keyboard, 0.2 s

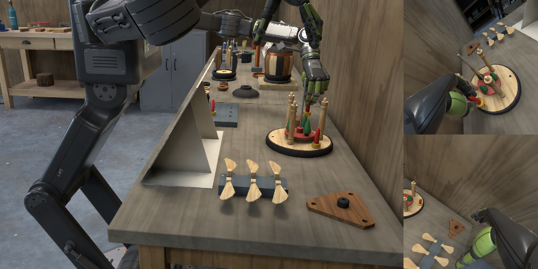R 180 89 788, 0 100 0, 99 0 -12, 96, tips 15 -12 123, 21 106 124, 4 106 125, -13 107 122, -28 104 102. L 368 331 1181, -1 100 -3, -10 2 99, 7, tips 15 -36 125, 24 -58 126, 6 -58 125, -10 -40 63, -21 -40 56. Base. Camera 464, 0 36 93, 100 -1 0

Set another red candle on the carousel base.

L> d9 f12 s8 x7
